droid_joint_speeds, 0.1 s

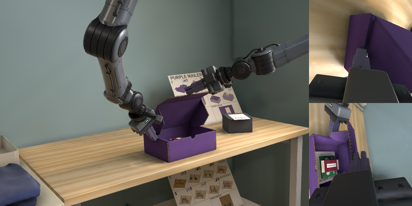R joints -11 35 -56 109 11 -9 -61, 315 5 260, 63 68 -39, 47 7 88, 4. L joints -4 30 -34 81 -29 -15 80, 362 143 90, 34 -53 -78, 12 -80 59, 0. Torso joints 776. Base. Camera -827 675 450, 90 -41 -17, -42 -91 -4

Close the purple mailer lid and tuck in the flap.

[-0.05, -0.11, -0.06, -0.39, 0.07, 0.34, -0.05, 1.00, 0.00, 0.00, 0.00, 0.00, 0.00, 0.00, 0.00, 1.00, 0.000, 0.000, 0.000, 0.00]
